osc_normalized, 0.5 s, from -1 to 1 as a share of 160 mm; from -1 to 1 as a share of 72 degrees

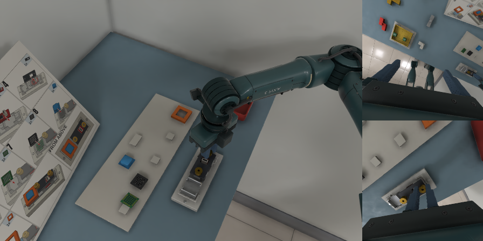R 390 -369 55, 0 0 -100, -57 -82 0, 17. L 507 89 329, 0 0 -100, 0 -100 0, 110. Base. Camera 393 62 739, 10 -59 -80, -98 -22 4

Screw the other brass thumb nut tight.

[0.000, 0.000, 0.000, -0.002, 0.001, -0.006, 1.00, 0.000, 0.000, 0.000, 0.000, 0.000, 0.000, -1.00, 0.000, 0.000, 0.000]
